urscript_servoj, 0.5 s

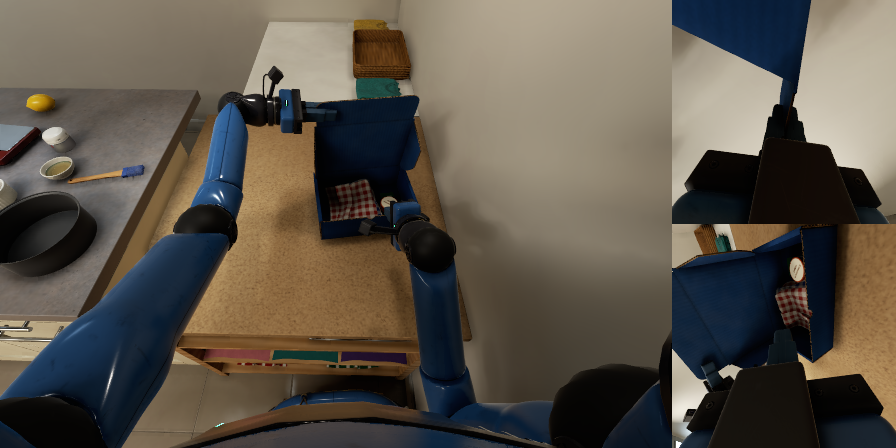R joints -10 -4 138 -4 -80 94, 525 -154 202, 81 7 -58, -58 -5 -82, 0. L joints -2 56 46 80 -84 91, 744 -22 322, 11 -98 -14, 98 8 21, 6. Torso joints 636. Base. Head -3 54. Camera 102 -3 752, 58 -3 -81, -5 -100 0
servoj([-0.1697, -0.0625, 2.4052, -0.0687, -1.3898, 1.6337]) # right
rq_move(255) # right
servoj([-0.0297, 0.9730, 0.7980, 1.4017, -1.4581, 1.5819]) # left
rq_move(238) # left
set_torso([0.636])
set_base([0.000, 0.000, 0.0000])
set_head([-0.0490, 0.9502])

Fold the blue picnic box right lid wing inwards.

servoj([-0.1681, -0.0613, 2.4032, -0.0670, -1.3895, 1.6330]) # right
servoj([-0.0353, 0.8936, 0.9334, 1.4018, -1.4460, 1.5403]) # left
rq_move(254) # left
set_base([0.000, 0.000, 0.0001])
